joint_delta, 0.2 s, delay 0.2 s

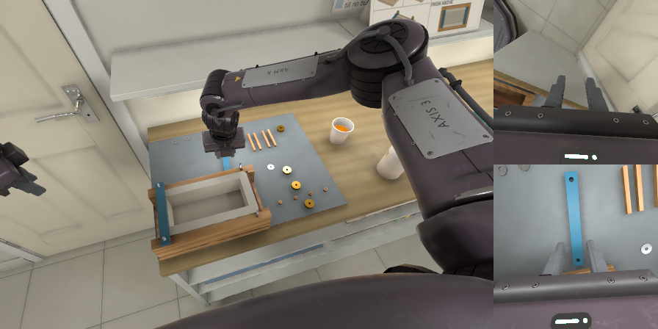R joints 94 16 -118 77 -59 -4 -20, 592 -84 78, 26 -3 -97, -12 -99 0, 33. L joints 109 63 -112 95 -76 3 62, 527 361 200, 17 0 -99, 85 51 14, 32. Torso joints 820. Base. Head -16 54. Camera 127 -18 661, 56 -16 -81, -28 -96 0

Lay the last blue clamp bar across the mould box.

R482482475467531506494500 L502499498499500501500500 B500500500
